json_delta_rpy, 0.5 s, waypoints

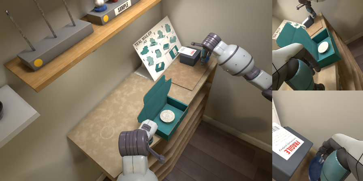R 789 -533 921, 8 -2 -100, 23 -97 4, 82, tips 21 6 153, 30 109 155, 6 108 155. L 659 212 1000, 19 8 -98, -36 93 1, 35, tips 21 -31 153, 30 -86 155, 6 -86 155. Base. Camera 381 412 1722, 54 -39 -74, -70 -70 -14

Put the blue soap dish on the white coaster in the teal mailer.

{"right": {"position": {"x": -1.3, "y": -0.1, "z": 43.4}, "rotation": {"roll": 0.8, "pitch": -2.6, "yaw": -0.1}, "grip": 0.56, "thumb": {"thumb_x": 0.8, "thumb_y": 14.2, "thumb_z": 0.1}, "index": {"index_x": -0.4, "index_y": -11.8, "index_z": 0.0}, "middle": {"middle_x": 0.1, "middle_y": -2.9, "middle_z": 0.0}}, "left": {"position": {"x": -0.6, "y": -0.1, "z": 0.6}, "thumb": {"thumb_x": 0.2, "thumb_y": 0.0, "thumb_z": -0.2}, "index": {"index_x": -0.4, "index_y": 0.0, "index_z": -0.3}, "middle": {"middle_x": 0.0, "middle_y": 0.2, "middle_z": 0.4}}}
